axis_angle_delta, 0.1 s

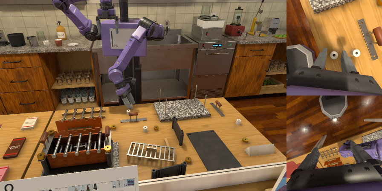R 355 -57 425, 0 0 -100, 0 100 0, 94. L 537 81 29, 14 42 -90, 94 -34 0, 42. Base. Camera 1496 200 636, -87 -4 -49, -4 100 0

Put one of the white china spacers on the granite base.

right position: -0.1 0.0 0.0
left position: -0.1 0.0 -0.9; rotation: -0.29 -0.91 -0.31 0.2
